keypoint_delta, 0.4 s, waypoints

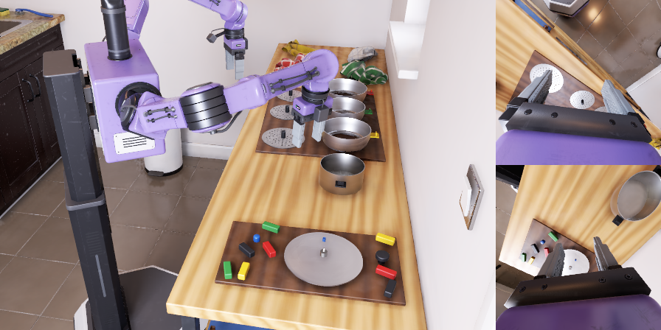R 159 621 1158, -7 99 10, 84 0 54, 56. L -45 628 1677, 0 100 0, -34 0 94, 94. Base. Camera 871, 0 52 85, 100 0 0

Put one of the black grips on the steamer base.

R532540437509498563532498469 L500500500 B500500500
